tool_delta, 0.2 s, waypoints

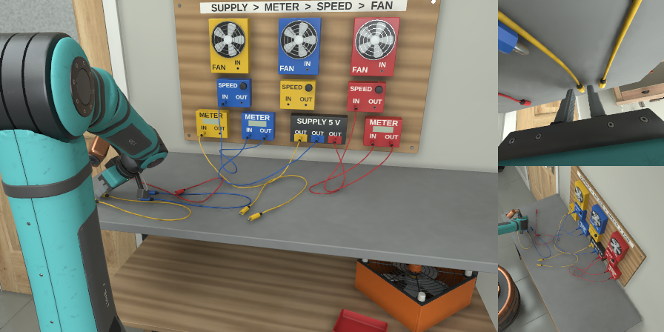R -414 477 1020, -69 66 31, -41 0 -91, 24. Camera 499, -1 37 93, 100 2 0

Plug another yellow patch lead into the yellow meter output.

R505500505
